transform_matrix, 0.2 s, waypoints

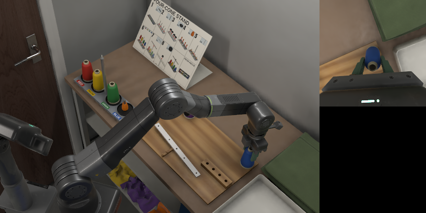R 422 -571 84, 0 0 -100, -79 -61 0, 46. Base. Camera -595 -490 1469, 63 18 -76, 28 -96 1
matrix: 0.609 -0.793 0.004 0.422 -0.793 -0.609 0.000 -0.571 0.002 -0.003 -1.000 0.084; gripper: 0.046
base: 0.000 0.000 0.000

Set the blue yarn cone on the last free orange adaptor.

matrix: 0.609 -0.793 0.002 0.419 -0.793 -0.609 0.002 -0.562 0.000 -0.003 -1.000 0.114; gripper: 0.039
